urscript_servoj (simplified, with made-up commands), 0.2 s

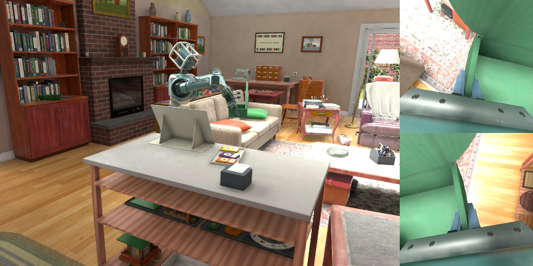R joints 107 28 -119 109 62 -61 91, 523 -96 103, 54 1 -84, 2 -100 0, 9. L joints 106 34 -119 110 60 -62 88, 527 134 103, 54 1 -84, 2 -100 0, 9. Torso joints 355. Base. Camera 431 -2646 608, -9 96 -26, 100 10 2
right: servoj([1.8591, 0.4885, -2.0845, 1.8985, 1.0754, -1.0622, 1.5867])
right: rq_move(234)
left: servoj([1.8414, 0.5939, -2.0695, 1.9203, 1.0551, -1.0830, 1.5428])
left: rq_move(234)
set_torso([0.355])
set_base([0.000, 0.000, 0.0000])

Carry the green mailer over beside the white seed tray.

right: servoj([1.8592, 0.4925, -2.0864, 1.9038, 1.0647, -1.0593, 1.5878])
right: rq_move(255)
left: servoj([1.8412, 0.5881, -2.0693, 1.9124, 1.0652, -1.0897, 1.5410])
left: rq_move(255)
set_base([0.061, -0.009, -0.0594])
